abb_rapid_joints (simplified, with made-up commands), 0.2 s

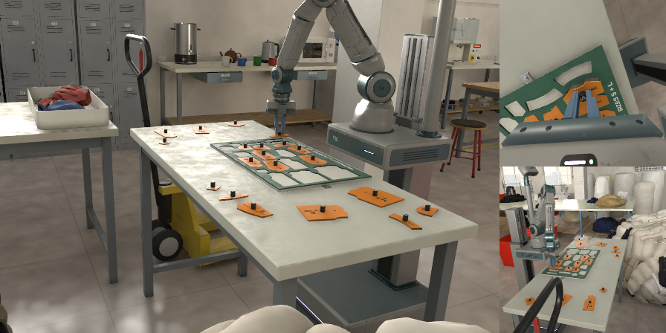R joints 19 28 -30 134 33 25 35, 309 -251 878, -1 0 -100, -93 37 1, 13. Torso joints 536. Base. Camera 1275 1430 1329, -43 -85 -30, -90 44 4
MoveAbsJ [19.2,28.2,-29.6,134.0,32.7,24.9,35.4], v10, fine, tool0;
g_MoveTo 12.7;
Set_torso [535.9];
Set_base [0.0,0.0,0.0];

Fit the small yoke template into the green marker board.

MoveAbsJ [20.8,29.8,-27.3,134.5,35.0,22.7,34.2], v80, fine, tool0;
g_MoveTo 0.0;
